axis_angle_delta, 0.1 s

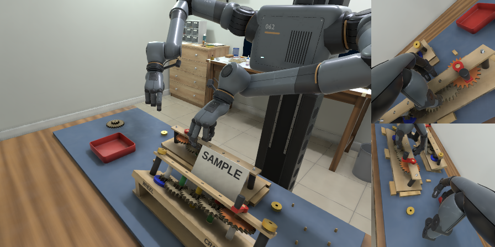R 495 -279 927, 1 0 -100, 71 71 1, 31, tips 17 14 111, 27 78 111, 6 44 75, -13 40 67. L 502 -33 895, 0 0 -100, -100 0 0, 45, tips 16 -16 123, 26 -78 125, 6 -77 124, -13 -40 67. Camera 958 362 1260, -62 -64 -45, -73 68 3

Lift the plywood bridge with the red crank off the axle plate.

right position: 0.0 0.0 0.0; gripper: 3.0; thumb: 0.0 0.1 -0.2; index: 0.0 -0.1 -0.1; middle: 0.0 0.0 0.0; ring: 0.0 0.0 0.0
left position: 0.0 0.0 0.0; gripper: 4.0; thumb: 0.0 -0.4 0.1; index: -0.1 0.5 0.0; middle: 0.0 0.4 0.1; ring: 0.0 0.0 0.0
